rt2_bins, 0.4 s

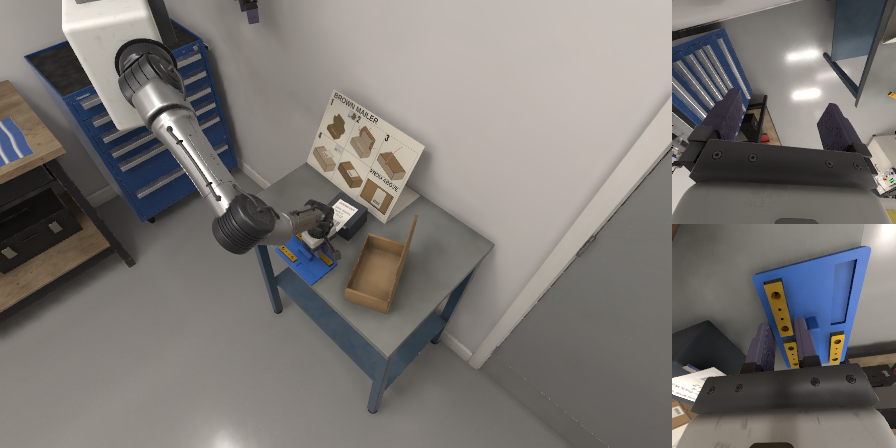R 336 -438 900, 0 0 -100, -95 -31 0, 27. L 400 378 1274, 0 0 -100, 0 -100 0, 94. Base. Camera 116 -1109 1949, 23 56 -79, 92 -39 -1

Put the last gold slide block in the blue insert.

0 94 192 143 128 129 76 158 128 128 128 128 128 128 0 128 128 128
